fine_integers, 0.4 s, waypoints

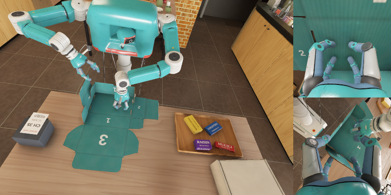R 397 -118 1027, -2 59 -81, 100 3 0, 76, tips 0 -45 123, 45 0 123, 0 45 123, -45 0 123. L 466 64 865, 0 -1 -100, 73 -68 0, 47, tips 0 30 123, 31 0 123, 0 -31 123, -30 0 123. Base. Camera 1056 166 1636, -66 5 -75, -8 99 13
39743,-11808,102732,-18304,-18814,-5950,7643,0,-4491,12317,4459,0,12313,0,4492,12301,-4473,0,12260,46587,6365,86531,28748,12561,-66,4730,0,3005,12289,3057,0,12299,0,-3065,12309,-3042,0,12276,0,0,0

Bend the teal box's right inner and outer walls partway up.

39709,-4191,101128,-19290,-19841,-4560,7691,0,-4509,12317,4531,0,12313,0,4538,12302,-4285,0,12235,46509,6449,85747,28708,12519,-181,4669,0,3062,12304,2991,0,12394,0,-2986,12407,-3074,0,12297,-16,0,0
